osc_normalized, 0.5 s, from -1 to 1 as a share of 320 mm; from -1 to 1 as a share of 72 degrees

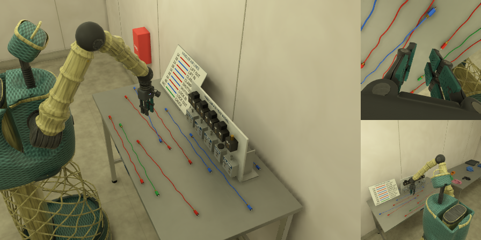R 600 -46 179, 0 1 -100, -87 -50 0, 29. Base. Camera 179 -1624 1368, 29 73 -61, 93 -37 0

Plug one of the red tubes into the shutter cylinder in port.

[0.121, -0.289, -0.265, 0.003, 0.000, -0.233, 0.49, 0.000, 0.000, 0.000]
